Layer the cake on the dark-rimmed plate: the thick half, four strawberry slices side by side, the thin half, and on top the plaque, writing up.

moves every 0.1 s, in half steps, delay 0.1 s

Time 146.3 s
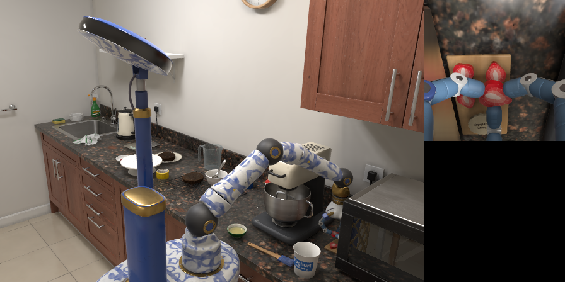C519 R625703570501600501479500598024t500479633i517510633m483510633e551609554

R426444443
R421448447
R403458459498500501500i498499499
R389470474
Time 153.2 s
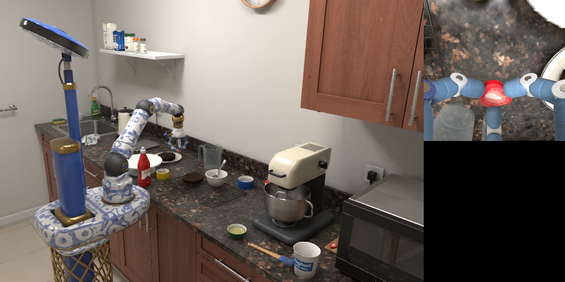C519 R446691780500600500478500598024t500479633i517510633m483510633e411611708

B501543500
B502540500
B502538500
B501536500
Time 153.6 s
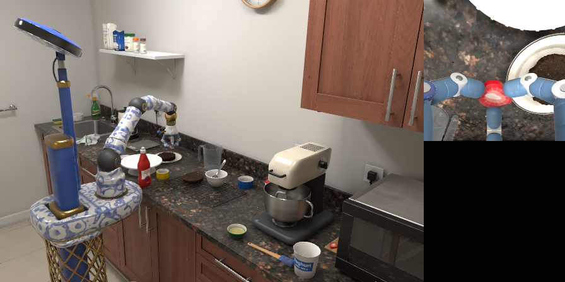C519 R434690793500600500478500598024t500479633i517510633m483510633e400611721

B501534500
B501531501
B501528500
B501525500
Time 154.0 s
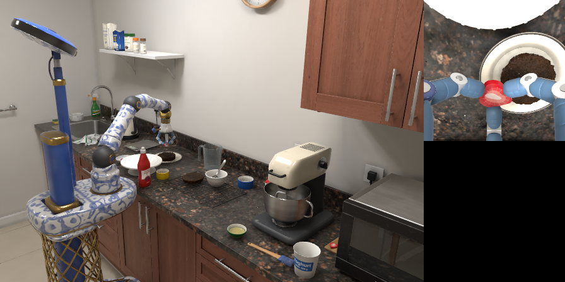C519 R425691804500600500478500598024t500479632i517510633m483510633e390611732

B501522500
B500519500
B500516500
B500513500
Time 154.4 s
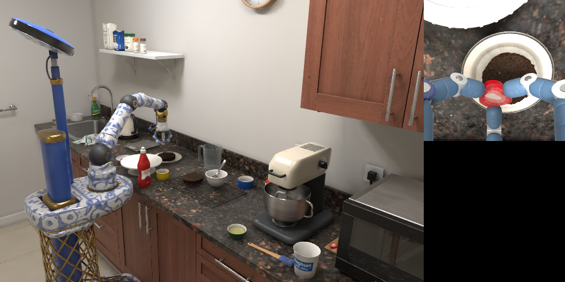C519 R419690810500600500478500598024t500479632i517510633m483510633e385611738

B501510500
B501507500
hold
hold
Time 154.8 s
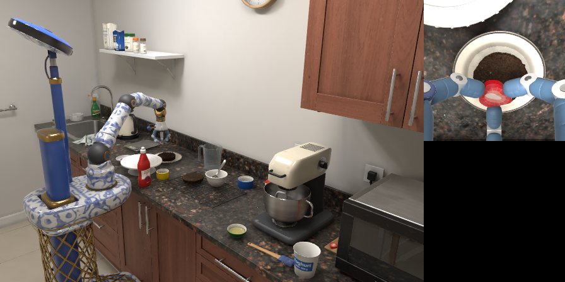C519 R417691813500600500478500598024t500479632i517510633m483510633e383611741

hold
hold
hold
R503506505500502500500
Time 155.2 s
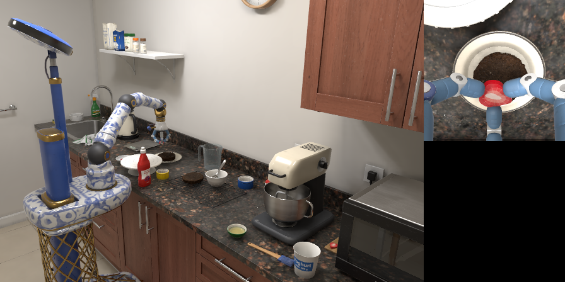C519 R417690813500600500478500598024t500479632i517510633m483510633e383611741

R506514514500506500500
R511528530500510500500
R514542541500514500500
R519554551500520500500
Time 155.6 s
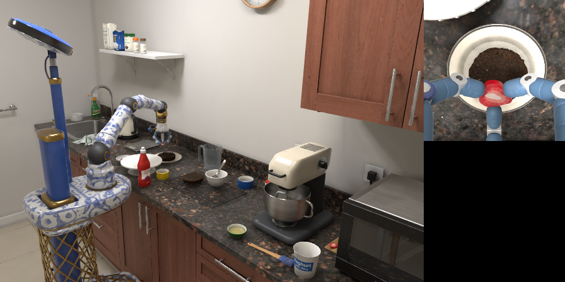C519 R419696818500600500485500599024t500479632i517510633m483510633e385619746

R522558556502522501500
R519554551502518499500
R515546537502514499500
R508538523502510501500
